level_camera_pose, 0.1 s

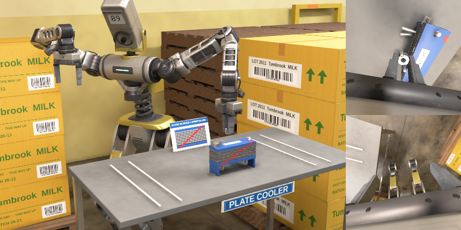R -448 330 1879, 0 100 0, -85 0 52, 110. L 211 509 1716, 0 100 0, 55 0 -83, 20. Base. Camera 658, 0 25 97, 100 2 0
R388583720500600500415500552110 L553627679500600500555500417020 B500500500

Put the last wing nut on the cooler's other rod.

L562626677500600500577500436008
